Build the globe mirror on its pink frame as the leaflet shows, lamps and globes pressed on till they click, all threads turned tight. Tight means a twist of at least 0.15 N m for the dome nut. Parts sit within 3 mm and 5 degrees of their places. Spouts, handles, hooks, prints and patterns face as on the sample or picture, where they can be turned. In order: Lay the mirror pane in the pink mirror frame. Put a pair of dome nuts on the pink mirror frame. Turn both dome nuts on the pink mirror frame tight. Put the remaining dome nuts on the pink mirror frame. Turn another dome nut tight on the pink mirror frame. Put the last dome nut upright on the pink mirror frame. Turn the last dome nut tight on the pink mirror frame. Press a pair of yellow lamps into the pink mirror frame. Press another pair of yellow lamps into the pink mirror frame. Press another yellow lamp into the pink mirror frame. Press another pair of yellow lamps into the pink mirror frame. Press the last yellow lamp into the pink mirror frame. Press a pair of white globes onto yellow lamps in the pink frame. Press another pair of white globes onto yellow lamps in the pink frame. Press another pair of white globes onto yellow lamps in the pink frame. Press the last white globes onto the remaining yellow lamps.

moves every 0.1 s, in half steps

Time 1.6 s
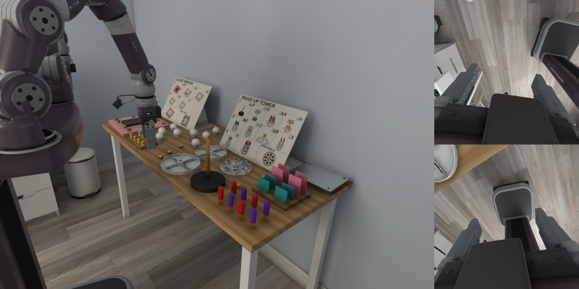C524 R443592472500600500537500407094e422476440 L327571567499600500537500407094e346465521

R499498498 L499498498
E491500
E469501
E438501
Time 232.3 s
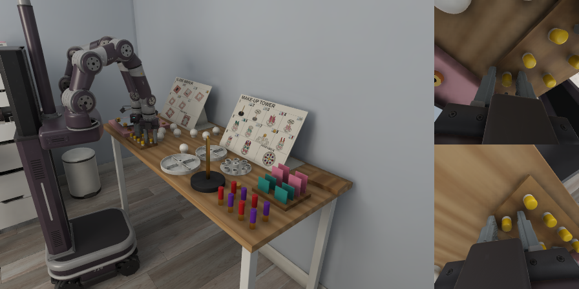C524 R412644594499600500400499496036e392524572 L389644622500600500472500404036e363522618

R498498499
R498498499500500500464 L498498499500500500464
hold
hold
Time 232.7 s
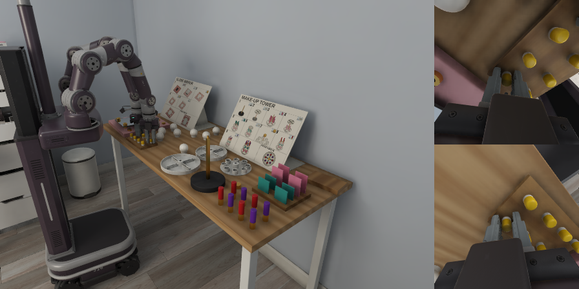C524 R412644594499600500400499496015e392524572 L389644622500600500472500404015e363522618

hold
hold
hold
R498478499 L501478498
R498452501 L500454500
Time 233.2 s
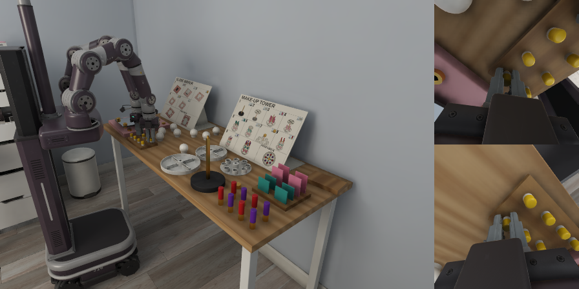C524 R412643594499600500400499496014e391522571 L389643622500600500472500404014e362521618

R500426508 L498428506
R501412517500496500500 L499416516500496500500
R502424528500480500500 L505418539500484500500
R505444539500460500500 L511432563500472500500
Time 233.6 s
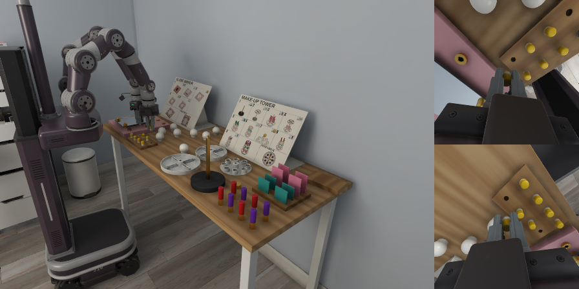C524 R412626599500600500401500486014e386513566 L390625628501600500479500402014e352511619

R508466544500444500500 L515458585499462502500
R508478546500434500500 L518478599501456502500
R507486548500430500500 L518492603502454501500
R508490552500430500500 L518496603502456499500
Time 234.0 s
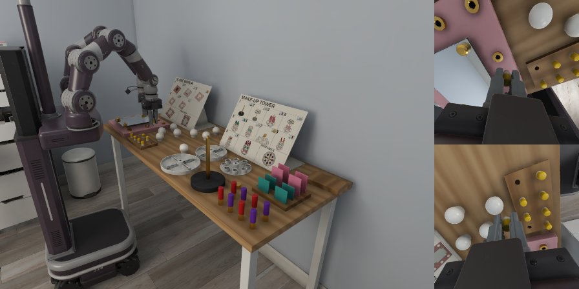C524 R414621609500600500419500442014e385513569 L393621648500600499510499401014e351510629

R509494557502430501500 L516500602502456499500
R508498559502430501500 L519500601502456501500
R510498559502430501500 L518500603502456501500
R511498557501430498500 L518498603502458501500
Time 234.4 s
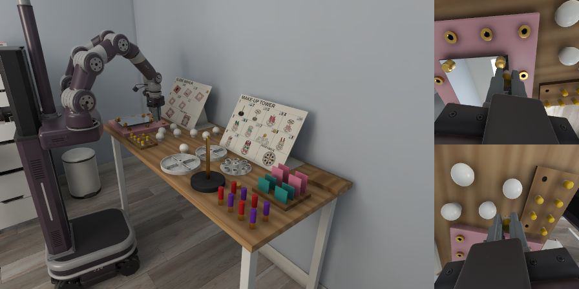C524 R417621621499600500458499409014e387518576 L397621670500600499541499409014e354516640

R509498555501434498500 L516498596502460499500
R506498552502438501500 L515498587502462499500
R505498539502452501500 L512500568502470499500
R503498526502468501500 L508500546500480500500
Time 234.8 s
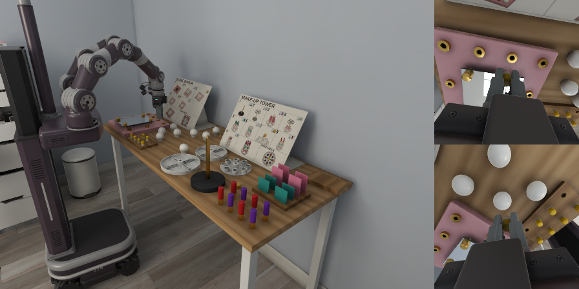C524 R418621631500600500497500400014e388523582 L400621686500600500561500421014e356522649

R501498511500484500500 L504498522500490500500
L500498506
hold
hold
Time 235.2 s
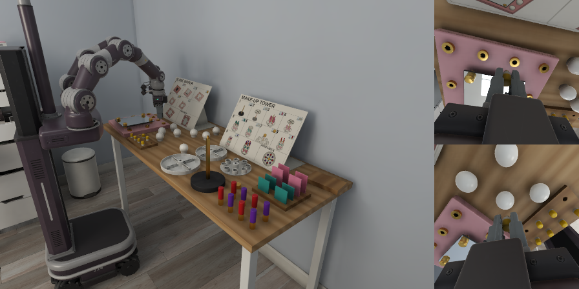C524 R419621632500600499501500400014e388524583 L400621688500600500563500423014e356523651

hold
hold
L501498498
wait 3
B502499504
B508497517
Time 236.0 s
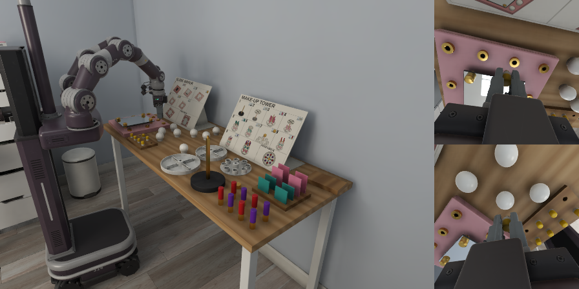C524 R418621633500600500501500400014e388524584 L400621689500600500564500423014e357524651

B517494535
L502500499 B525492551
B530490561
B532490565
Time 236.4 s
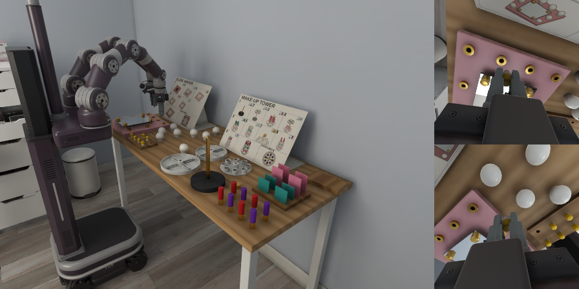C524 R418621647500600499515500401014e395525595 L392621700500600500573500432014e354524658

B531490564
B526491556
B520493542
B511496523
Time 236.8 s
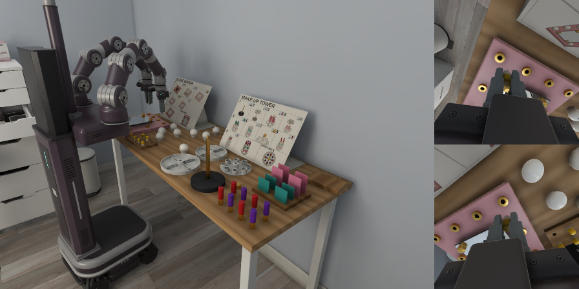C524 R415621665500600499531499405014e400524609 L381621713500600500583499445014e350523665

hold
hold
hold
hold
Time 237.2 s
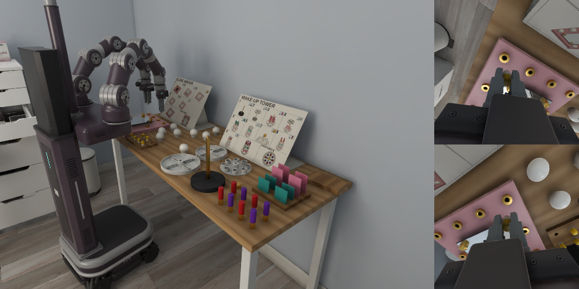C524 R414621666500600500532500405014e400524610 L379621714501600500584499446014e349523665

hold
hold
hold
hold
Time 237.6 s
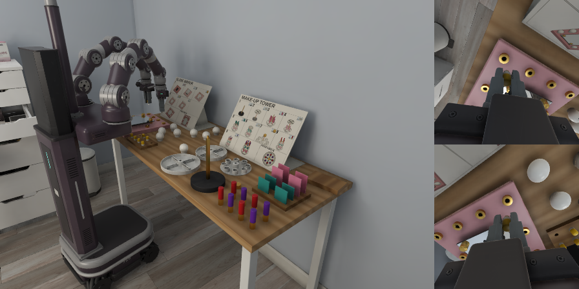C524 R414621666500600499532500405014e400524610 L380621714500600500584500446014e350524665

R502516497 L497516498
R507538497 L494538501
R507554497 L492554502
R505558496 L492558502
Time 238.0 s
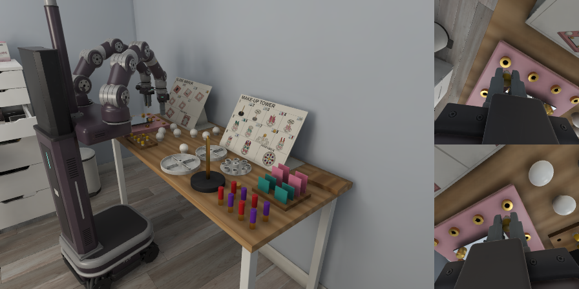C524 R415628666500600499532499405014e401528613 L379628714500600499584499446014e350527668

R503548495 L496548499
R502534497 L499534497
R499524497 L499522497
R499518497 L499518497
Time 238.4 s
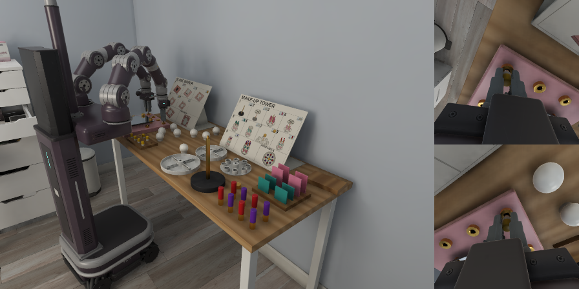C524 R416637666500600499532499405014e402533615 L378637714500600500584499446014e352532670

hold
L499506497
hold
hold
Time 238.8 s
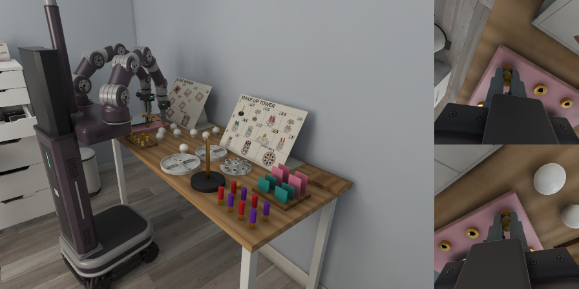C524 R416638666500600500532500405014e402534615 L378638714500600500584499446014e352533671

hold
hold
R498500496 L498498499
R498506496 L498506499
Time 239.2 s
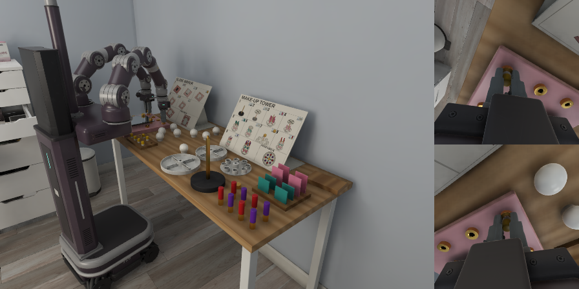C524 R416638666500600500532500405014e402534615 L378639714501600499584499446014e352533670

R498512496 L498512499
R497514498 L498514499
R497518498 L498520499
R498522496 L498524499
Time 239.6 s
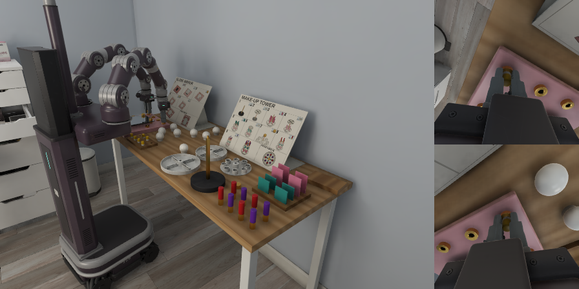C524 R416639666501600500532500405014e402535616 L378639714501600500584499446014e352534671

R498526496 L498526499
R498528496 L497526501
hold
hold
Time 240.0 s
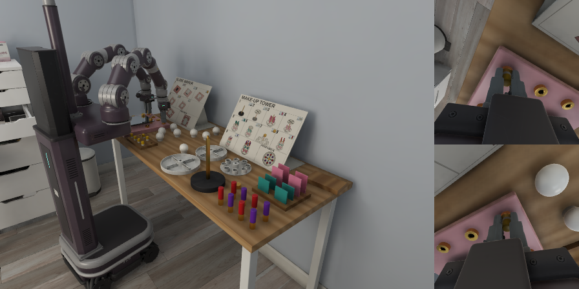C524 R416639666500600501532501405014e403536616 L378639714501600500584499446014e352535671

R498514496 L497514501
R498504496497500501522 L497504501499500502522
R498502496 L497502501
R497496501
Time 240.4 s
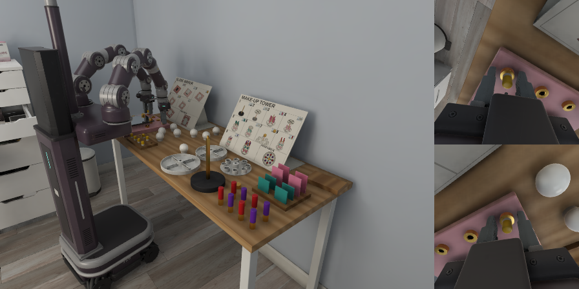C524 R416640666500600499532499405036e402536616 L378640715500600499584500446036e352535671

hold
hold
R501496496 L501496496
R501494498 L502494497
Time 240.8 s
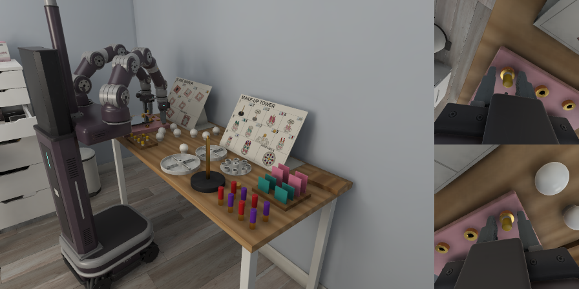C524 R416639666500600500532499405036e402535616 L378640714500600500584500446036e352534671

R501476498 L499474497
R499454494 L500452493
R498438482500492500500 L502432472500506500500
R496436466499480502500 L502428446500514500500
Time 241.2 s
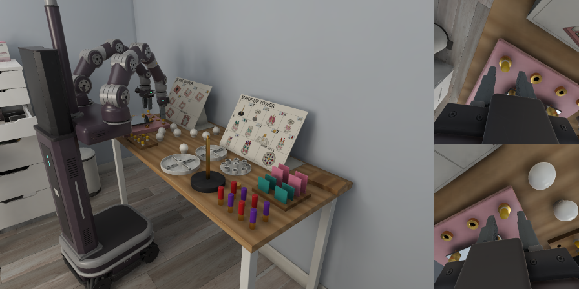C524 R416629664500600500536500407036e402529613 L378629711500600500582500443036e351528667

R498452453499460502500 L503448420500526500500
R498472446500442500500 L504476401500534500500
R498488438500432500500 L504494390499536502500
R495496432499430502500 L504498387499536502500
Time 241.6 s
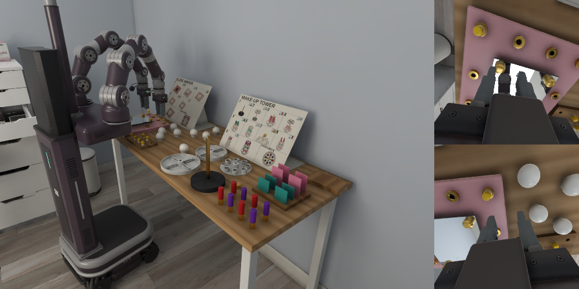C524 R415624652500600500571500430036e401520604 L379624691500600501567500426036e350516655

R495500429499430502500 L505500385497536501500
R495500429500430500500 L505500388498536499500
R496500427498430499500 L504500387498536499500
R496498427498430499500 L504500387499534502500
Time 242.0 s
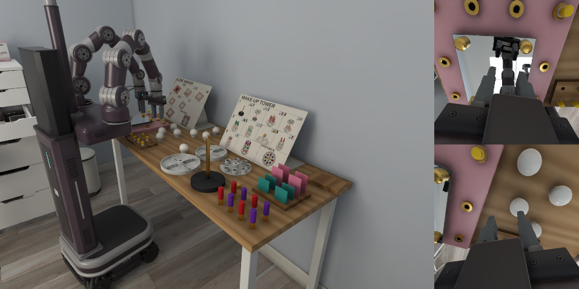C524 R414624637500600500596500473036e400514596 L381624668501600501545500411036e350510642

R495498429500432500500 L504500387499534502500
R493500428499430502500 L504500387498536499500
R495500432497434501500 L505498392498536499500
R495498439498440499500 L503500398497532501500
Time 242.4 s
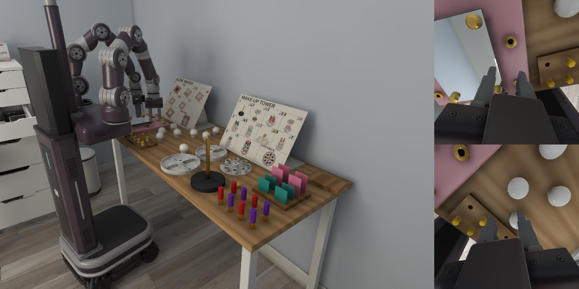C524 R413624623500600500598500522036e399509588 L382624645500600501522501402036e350507630

R495498453500452500500 L502500422497524501500
R496498466500468500500 L500500447497518501500
R498500482498484499500 L500500471
hold
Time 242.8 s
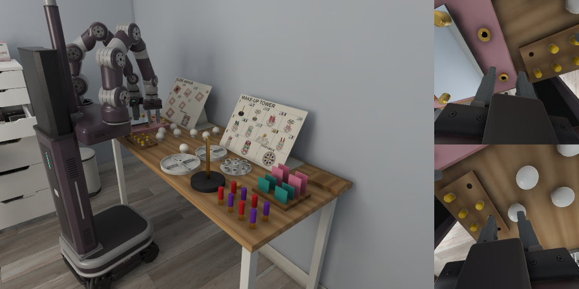C524 R412624617500600500591500541036e399507583 L382624636500600500511500401036e350506624

L499500497
R500498500500500500500
hold
hold
hold
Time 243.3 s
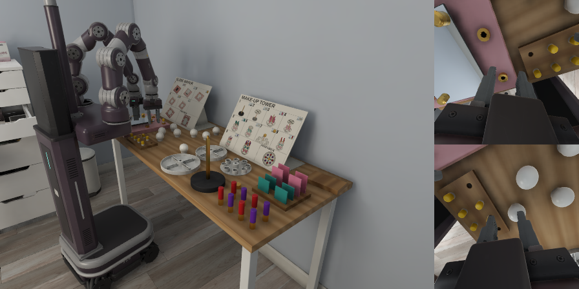C524 R412624617500600500591500542036e399507584 L382624636500600500512500401036e350506624

hold
hold
L497500501
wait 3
B498501496
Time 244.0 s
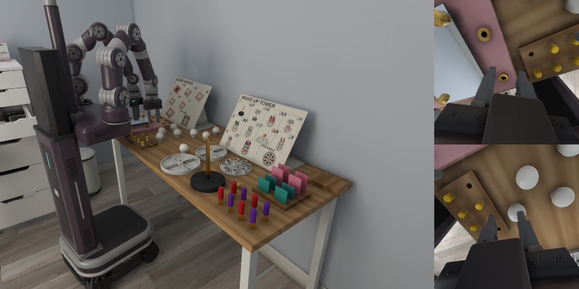C524 R412624617500600500591500541036e399507584 L382624636500600500512500401036e350506625

B492504483
B484507465
L495496497 B476511449
B471514439
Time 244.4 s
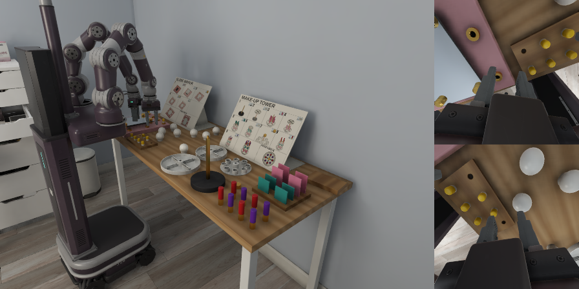C524 R410624608500600500594500533036e394507576 L382625629500600500503500400036e349506621

B470515435
B471514436
B475512445
B481509459
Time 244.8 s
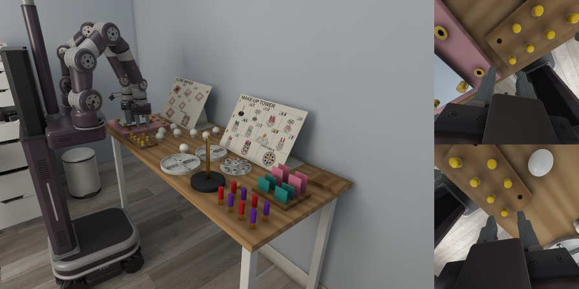C524 R403624590500600500599500516036e381507562 L379624616500600500485500401036e345506614

B490505477
hold
hold
hold
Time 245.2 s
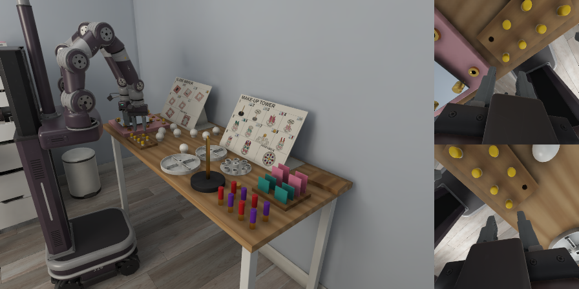C524 R401624587500600500599500512036e378507559 L378624614500600500481500402036e344506613

hold
hold
R499520498 L498520499
R501540498 L502542501
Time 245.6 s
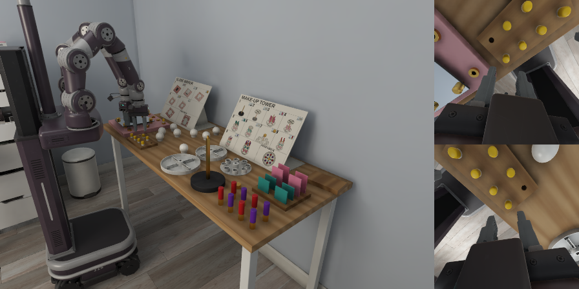C524 R401626587500600500599500512036e379508560 L378626614500600500481500402036e346507613

R502548499 L506548502
R502538499 L504538501501498498500
R501522498 L500522500
L498506499
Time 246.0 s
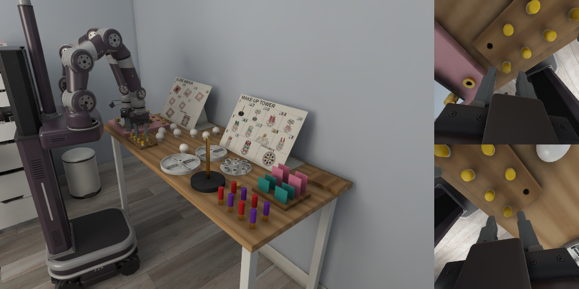C524 R402634587500600499599500512036e383513564 L379634614500600500481500402036e352512613

hold
R498498499500498500500
hold
hold
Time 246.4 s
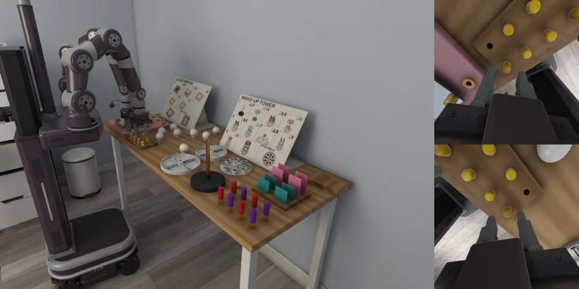C524 R402634586500600499599500513036e383513564 L379634614500600500482500402036e352512613

R500522500 L500522500
R500544500 L498544499
R500550500 L500548500
R500540500 L500538500
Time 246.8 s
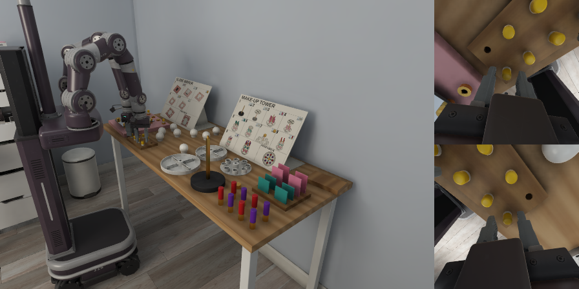C524 R402641587500600499599500513036e386518568 L379641614500600500482500402036e357518613

R499522498 L498520499
hold
hold
R498498499501500498464 L498498499500500500464
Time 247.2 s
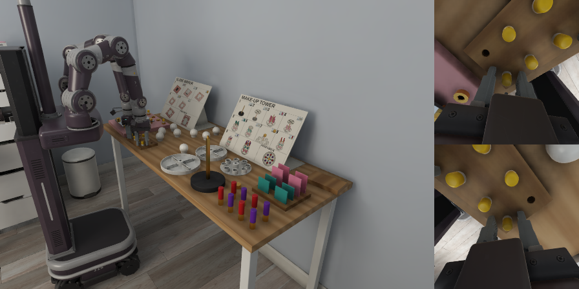C524 R402644586500600500599500513036e387521570 L379644614500600500482500402036e359520613

hold
hold
R498498499
hold
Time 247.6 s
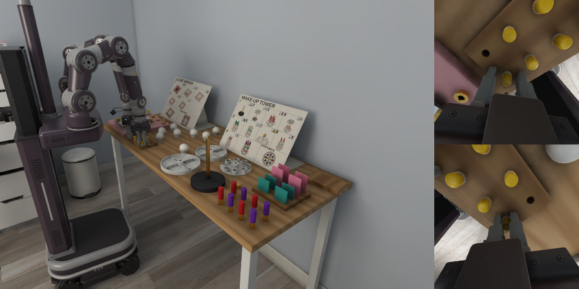C524 R402644586500600500599500513014e387521570 L379644614500600500482500402036e359520613

hold
hold
hold
hold
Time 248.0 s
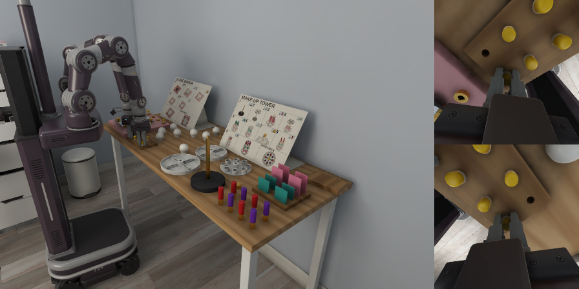C524 R402644586500600500599500513014e387520570 L379644614500600500482500402014e359520613

hold
R498482499 L499478498
R498462499 L498452499
R498440499 L499424502
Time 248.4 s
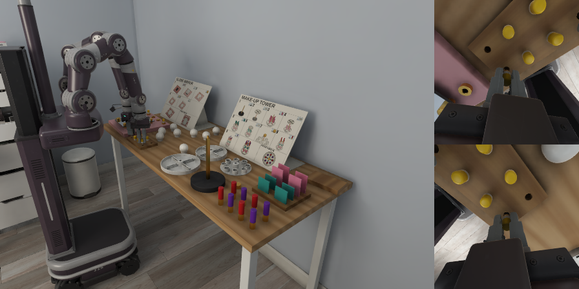C524 R402639586501600500599499513014e386518568 L379638614501600500482500402014e356516613

R497428503 L500410508
R496420513499500502500 L502408530499494502500
R494420527499502502500 L507418556499484502500
R492432550499508502500 L512444581502472501500
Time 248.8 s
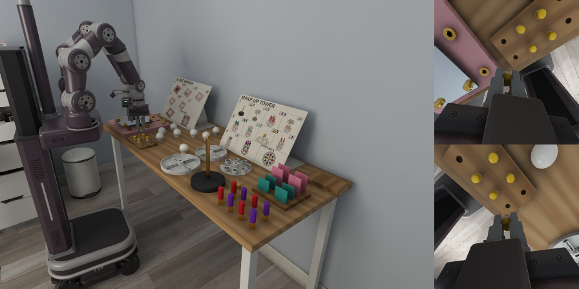C524 R402625589500600500599500512014e379508561 L380621620501600499486499401014e343505616

R489450568500514500500 L516470596502464501500
R487470580500518500500 L518486605502460501500
R486486585500518500500 L516496609502462501500
R485496587502518501500 L515498608502464501500
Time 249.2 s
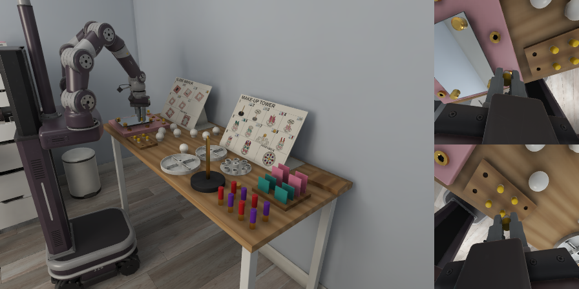C524 R399617607501600499600499499014e376508566 L384617644500600499516499401014e343505626

R485498589502518501500 L515498606502464501500
R485498589502518501500 L517498607502462501500
R485498587502516501500 L515500606502464501500
R485500587502516501500 L515500606502464499500
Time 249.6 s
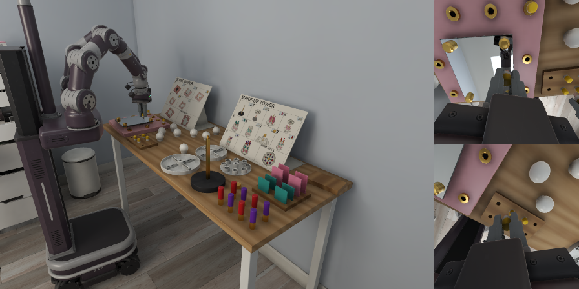C524 R396617626500600499599500486014e375513577 L387617666500600499541499409014e347510637

R485500587502518501500 L515498606502464499500
R486500585502518501500 L515498606502464501500
R484500583502516501500 L516500604502464501500
R488504569502514501500 L515502594502466501500
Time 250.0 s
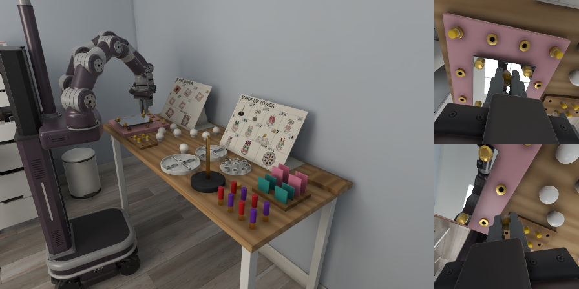C524 R393618644500600499597500474014e375522588 L390617688500600499563499422014e350516649

R491510554502510499500 L513506579502470499500
R494518529502506499500 L508518550502482499500
R497522512 L504526524502492501500
R500516500 L500520506
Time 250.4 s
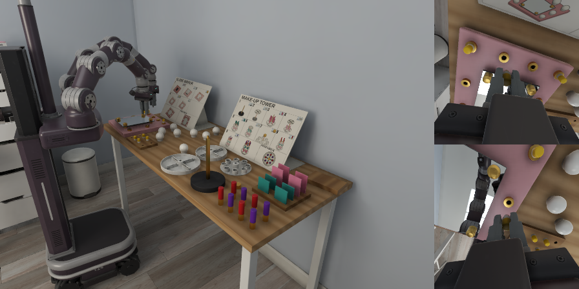C524 R392622650500600500596500471014e374528593 L391621698500600500571500430014e352523656

R501506498
hold
hold
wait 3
L501496496
